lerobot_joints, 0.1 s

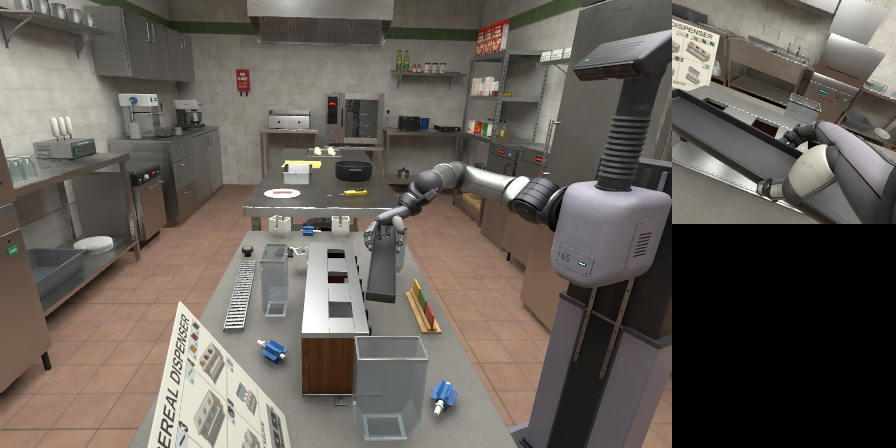R joints 137 87 51 129 -117 -59 91, 484 -231 208, 28 42 -86, 86 -51 3, 52, tips 12 8 105, 20 73 105, 5 73 105, -9 37 47. Torso joints 736. Base. Camera 929 504 563, -37 -87 -33, -92 39 2
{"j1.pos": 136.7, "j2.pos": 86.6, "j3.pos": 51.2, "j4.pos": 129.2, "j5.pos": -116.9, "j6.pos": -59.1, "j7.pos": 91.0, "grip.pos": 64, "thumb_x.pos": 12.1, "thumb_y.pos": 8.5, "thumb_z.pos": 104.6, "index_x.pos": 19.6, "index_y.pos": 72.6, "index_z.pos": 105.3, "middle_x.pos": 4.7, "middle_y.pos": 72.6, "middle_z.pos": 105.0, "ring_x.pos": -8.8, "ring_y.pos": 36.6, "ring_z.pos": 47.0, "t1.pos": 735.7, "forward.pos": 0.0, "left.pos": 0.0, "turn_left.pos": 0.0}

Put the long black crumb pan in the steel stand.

{"j1.pos": 130.4, "j2.pos": 87.1, "j3.pos": 45.2, "j4.pos": 129.4, "j5.pos": -123.5, "j6.pos": -46.2, "j7.pos": 88.2, "grip.pos": 46, "thumb_x.pos": 16.5, "thumb_y.pos": 49.2, "thumb_z.pos": 91.4, "index_x.pos": 18.0, "index_y.pos": 50.7, "index_z.pos": 102.3, "middle_x.pos": 4.4, "middle_y.pos": 50.0, "middle_z.pos": 99.0, "ring_x.pos": -8.8, "ring_y.pos": 36.7, "ring_z.pos": 47.0, "t1.pos": 735.7, "forward.pos": 0.1, "left.pos": -0.1, "turn_left.pos": 0.0}
